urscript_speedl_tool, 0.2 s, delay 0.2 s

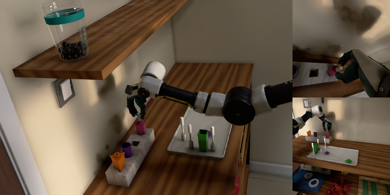R -116 616 1051, -1 100 -1, -67 0 75, 27, tips 15 25 125, 24 68 126, 7 68 125, -10 40 66, -21 39 59. Base. Camera 758, -6 46 89, 99 14 0

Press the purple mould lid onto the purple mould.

speedl(in_tool([-0.115, -0.057, -0.072, 0.00, 0.00, 0.00]), a=5)
rq_move(172)
set_thumb([0.000, 0.000, 0.000])
set_index([0.000, 0.000, 0.000])
set_middle([0.000, 0.000, 0.000])
set_ring([0.000, 0.000, 0.000])
set_little([0.000, 0.000, 0.000])
set_base([0.000, 0.000, 0.00])
